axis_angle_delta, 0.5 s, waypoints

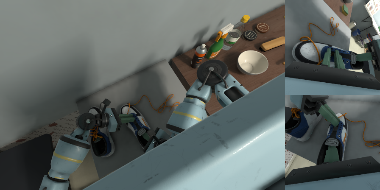R 374 -7 93, 65 23 -72, 34 -94 0, 0. L 478 -1 90, -33 -72 -61, -89 3 45, 13. Base. Camera 307 -37 744, 33 -11 -94, -59 -80 -11

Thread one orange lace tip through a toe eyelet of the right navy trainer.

right position: 0.0 0.0 0.0
left position: 0.0 0.1 0.0; gripper: 1.3
base: 0.0 0.0 0.0
